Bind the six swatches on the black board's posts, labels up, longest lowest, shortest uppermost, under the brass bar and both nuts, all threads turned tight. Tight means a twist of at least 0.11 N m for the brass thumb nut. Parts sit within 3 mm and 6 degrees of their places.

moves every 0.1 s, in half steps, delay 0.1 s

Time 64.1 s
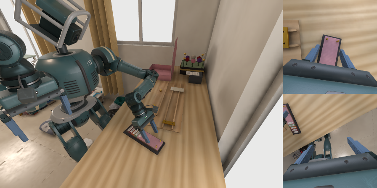C533 R429566318499600500443500418110e367537286 L510627358540587470440500420065e513586444

L551490595500492500500
L551502599500492500500
L551504599500494500500
L553502601502494500500e483468607
L553502601502492500500
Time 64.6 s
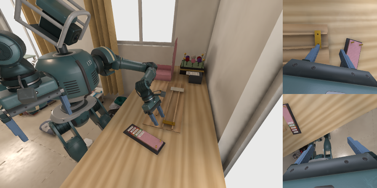C533 R429566319499600500443500418110e367538286 L523624383542587472445500417065e514582471

L553504601500492500500
L553504601500492500500
L551502601502492500500
L551502601502494500500
L553502601500494500500
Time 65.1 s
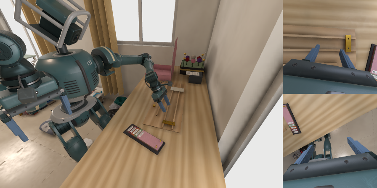C533 R429566319499600500443500418110e367537286 L537624411543587476451500413065e504573497

L553502601500492500500
L551502601500492500500
L551502599502492500500
L551502601502494498500
L551504601500494500500
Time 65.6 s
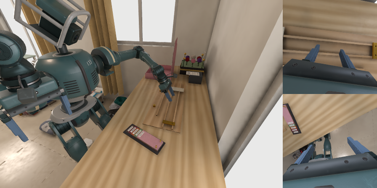C533 R429566319499600500443500418110e367537286 L551625438545587479457500410065e491563513

L551504603500492500500
L551502601502492500500
L549502601502492500500
L549502599500492500500
L544502585500494500500
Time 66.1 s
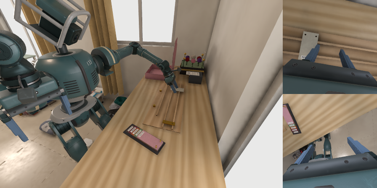C533 R429566319499600500443500418110e367537286 L565625466546587482463500407065e483557519

L530502562500496500500
L519502537
L507500516502498500500
hold
hold
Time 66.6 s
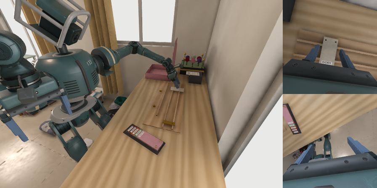C533 R429566319499600500443500418110e367537286 L572625480547587483467500406065e482556520

hold
hold
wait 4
L500502500
hold
hold
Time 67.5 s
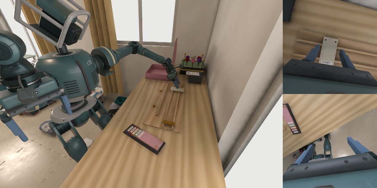C533 R429566319499600500443500418110e367537286 L572625480547587484467500406065e482556519

hold
L500518500
L500536498
L500538498
L500528500
L498516502
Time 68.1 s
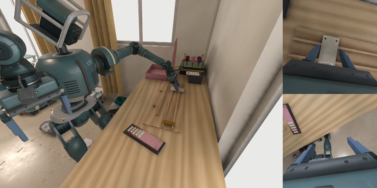C533 R429566319499600500443500418110e367537286 L572631480547587484467500406065e484557519

hold
L500500500
hold
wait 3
L500500500498500500488
hold
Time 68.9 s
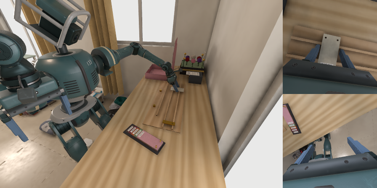C533 R429566319499600500443500418110e367537286 L572633480547587484467500406065e484558518

hold
hold
L500488498502498500493
L498464496
L489452479500502500500e487496511
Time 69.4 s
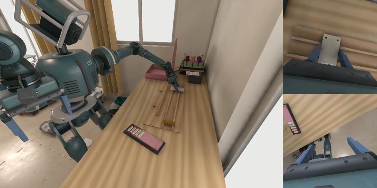C533 R429566319499600500443500418110e367537286 L572631480547587484468500405057e484557518

L470456448498506500500
L457472421498506500500
L450490407500506500500
L447502403500508500500
L445504401500508500500
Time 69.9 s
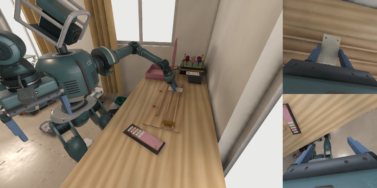C533 R429566319499600500443500418110e367537286 L562624462547587482463500407057e482557520

L445504401498508500500
L445502401498508500500
L445502403500508502500
L445504403500506502500
L445504401498506500500
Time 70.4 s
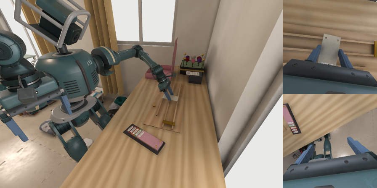C533 R429566319499600500443500418110e367537286 L547625435545587479456500410057e490562514

L443502402498508500500
L443502402500508500500e550538440
L445502401500508500500e551536428
L445502401500508500500e549538419
L445502403498508500500e542540413
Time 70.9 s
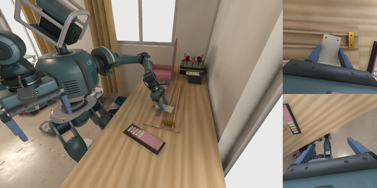C533 R429566319499600500443500418110e367537286 L532625408543587475450500413057e503573498

L445504403498506500500e538538405
L443504404500506500500
L443502402500508500500
L443502404500508500500
L443502406498508502500
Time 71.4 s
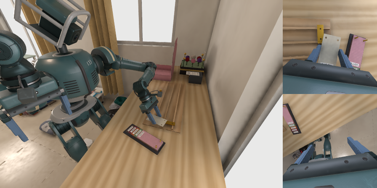C533 R429566319499600500443500418110e367537286 L517626382542587472444500417057e513583471

L445502405498508500500
L454502419500506500500e498506408
L464502440500504500500e495502432
L480500465
L491500487500502500500
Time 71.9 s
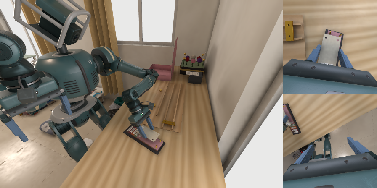C533 R429566319499600500443500418110e367537286 L505627361540587470440500420057e513587446

hold
hold
hold
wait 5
L511504489
L523508480
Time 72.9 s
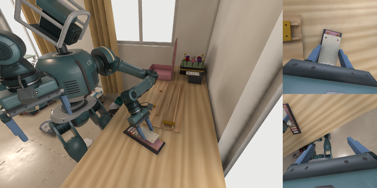C533 R429566319499600500443500418110e367537286 L504627360540587470440500420057e513588444

L523508480
L517508485500502500500
L509506491
L504504498
hold
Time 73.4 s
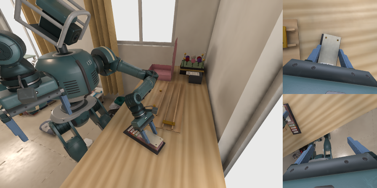C533 R429566319499600500443500418110e367537286 L509629356539587470439500421057e513588442

L500502502
L498502502
L498504500
hold
L500504498
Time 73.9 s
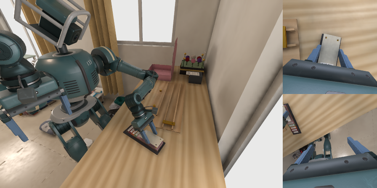C533 R429566319499600500443500418110e367537286 L509630356540587469439500421057e512588442

hold
L502504500
L502502500
L500502500
hold
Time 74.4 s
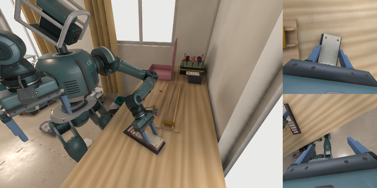C533 R429566319499600500443500418110e367537286 L509630356539587470439500421057e512588442

L498502500
L498508500
L500514500
L500510500
hold
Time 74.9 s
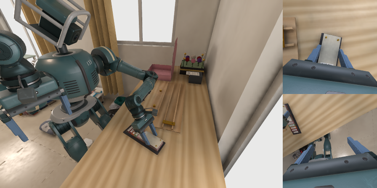C533 R429566319499600500443500418110e367537286 L509632356539587470439500421057e512589442

hold
hold
hold
L500500500500500500527
hold
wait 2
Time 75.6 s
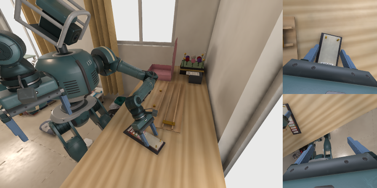C533 R429566319499600500443500418110e367537286 L509633356539587470439500421074e512589442

hold
hold
L500490500
L502470502
L511458511500512500500
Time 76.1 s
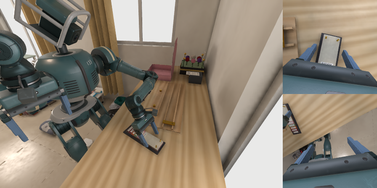C533 R429566319499600500443500418110e367537286 L509631356539587470439500421084e512589442

L524458524500532500500
L537472542500554500500
L550490557500572498500
L552504563502578498500e500460618
L550508563502576498500
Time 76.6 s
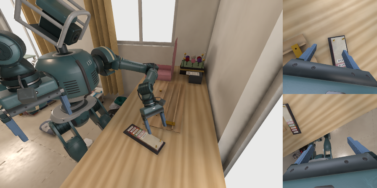C533 R429566319499600500443500418110e367537286 L518624366522587456411500455084e515582461

L548508559500574500500
L546508559500570500500
L542508559502568498500
L533506548502558498500
L522506535500542500500
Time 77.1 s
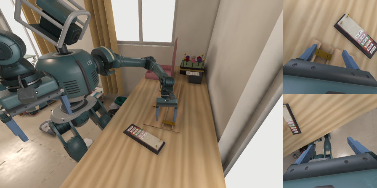C533 R429566319499600500443500418110e367537286 L530625382491587451402500519084e513576479

L513504519500524500500
hold
hold
hold
hold
hold
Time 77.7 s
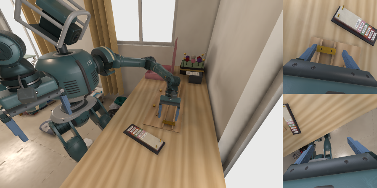C533 R429566319499600500443500418110e367537286 L533626386483587453406500533084e512576480

hold
L506516498502500500500
L512532495502498500500
L510536495
L504528498
L502516500
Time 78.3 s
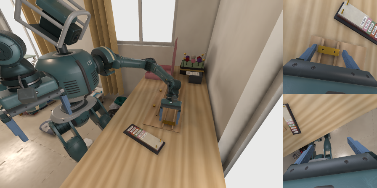C533 R429566319499600500443500418110e367537286 L534632385484587453405500533084e513578478

hold
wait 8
L502498500
hold
hold
hold
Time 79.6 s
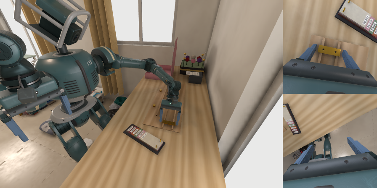C533 R429566319499600500443500418110e367537286 L535633385484587453405500532084e513579477

L498500500500500500483
hold
hold
hold
L500488500
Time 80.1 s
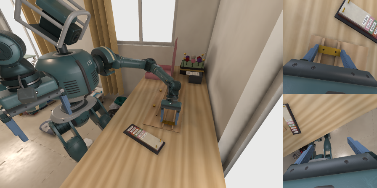C533 R429566319499600500443500418110e367537286 L535633385484587453405500532071e513579477

L500466498500500500494
L493454486500490500500
L482458473500470500500
L473474458498454500500
L464490448498442500500
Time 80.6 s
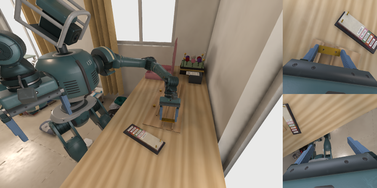C533 R429566319499600500443500418110e367537286 L532624381491587452402500518071e513576477

L460502443498436500500
L458506443498436502500
L460506443498434502500
L460506445498434502500e508514417
L458506447498434500500
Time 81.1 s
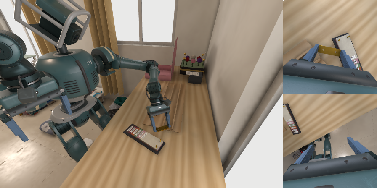C533 R429566319499600500443499418110e367537286 L521625366520587455409500460071e515578466

L461504451498436500500
L465504458498446502500
L474504470500462502500
L485502483500476500500
hold
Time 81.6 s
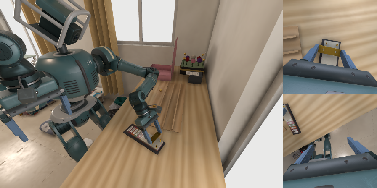C533 R429566319499600500443500418110e367537286 L513627354538587469437500422071e514583443

hold
L500500500
hold
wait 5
L511502489
L521506481500498500500
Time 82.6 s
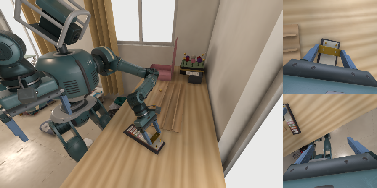C533 R429566319499600500443500418110e367537286 L513627354539587470439500421071e514584441

L521506481
L515506485
L509504491
L504504496
L500504500
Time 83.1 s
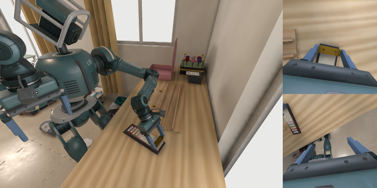C533 R429566319499600500443500418110e367537286 L517628350540587470440500420071e513584438

L498502502
L498502502
L498502502
L498502500
hold
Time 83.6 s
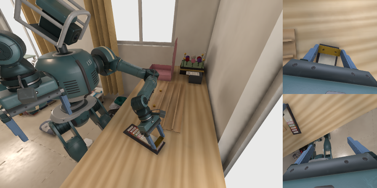C533 R429566319499600500443500418110e367537286 L517629350540587470440500420071e513584438

L500504498
L502502498
L502502500
L500500502
L500500502
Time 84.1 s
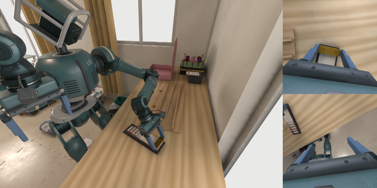C533 R429566319499600500443500418110e367537286 L517630350540587470440500420071e513584438

L500502500
L500510500
L498516500
L500512500
hold
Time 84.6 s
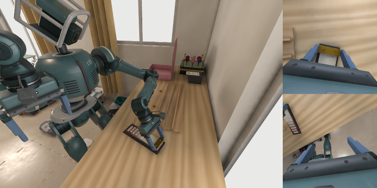C533 R429566319499600500443500418110e367537286 L517632350540587470440500420071e513585438

hold
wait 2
R500500500500500500490 L500502500500500502513
hold
L500500500500500500500
hold
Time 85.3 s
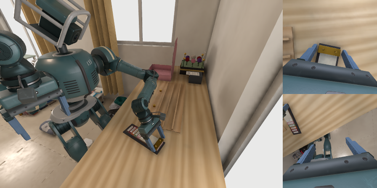C533 R429566319499600500443500418100e367537286 L517632350539587470440500420084e513586438

R509504509498500498500 L500486500
R524514524496500496500 L500464504
R541526543495502492500 L502454526502504504500
R554536560493502490500 L502462562509514509500
R565540570493502488500e575476511 L502480592513522513500e518472589
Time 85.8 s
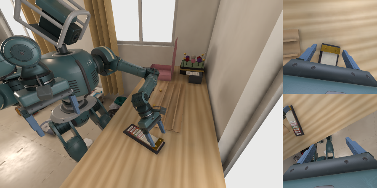C533 R435570325503600497442499419100e372536286 L517625354537588471438500422084e514583440

R569542573493502486500 L503498608515524515500
R567542574491500487500 L502508614515526515500
R567542574491500487500 L502512614517526515500
R567544576493502486500e597482540 L504512616519526515500
R567546574493502486500 L504510616519526513500
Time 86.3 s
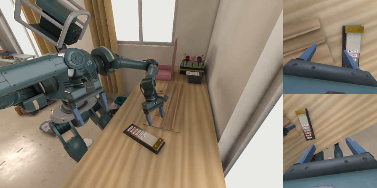C533 R454582346514598489441499419100e396530292 L517625384518596477421500439084e515577467

R565552568493502486500 L504510616519526511500
R560560564493502488500 L504510616521524511500
R554570558493502492500 L504508614521524511500
R548578555 L504508614521526509500
R543586547500500498500 L503506598518522507500
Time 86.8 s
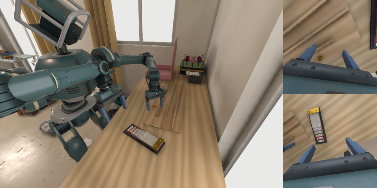C533 R470598363523596482439499420100e422531306 L518627415504600492409500459084e508572491

R539592541e557542540 L503506572514516505500
R534594536 L503504542508510503500
R532594536 L501502518504504502500
R528580530 L500500504
R521558521
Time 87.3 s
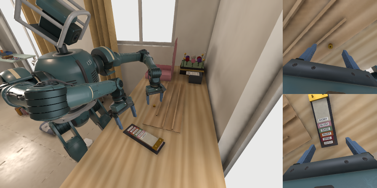C533 R479623375523596482440499420100e438543318 L518628429500600500405500470084e502568501

R513534511
R504514504
hold
hold
hold
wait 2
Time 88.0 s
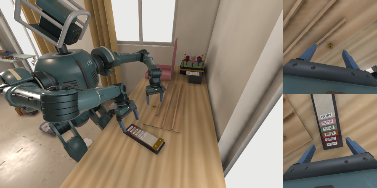C533 R481630377523596482440500420100e442549322 L518628429500600500405500469084e502568501

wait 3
L500504500500474500460
L500508500500444500460
L500510500500424500460
R500502500 L500510500498414500460
R498514496 L498510500498410500500
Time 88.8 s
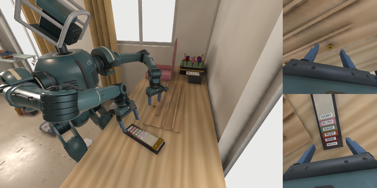C533 R481630377523596482440500420100e442549322 L518629429500600500421500438064e502569501

R496526494500502500500 L498510500500410500500e502494500
R496528494 L500510498500416500500e504496496
R498524494 L500512500498430500500
R500522496 L498518500498458500500
R500518498 L500520500500486500500
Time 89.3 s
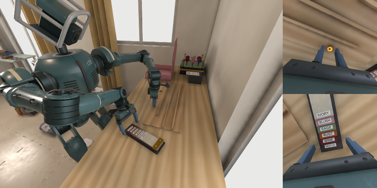C533 R481635376523596482439500421100e442552322 L517632429500600500488500401033e502569501

R500510500 L500514500
hold
hold
hold
L500500500
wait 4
R500500500502500500475 L500500500500500500478
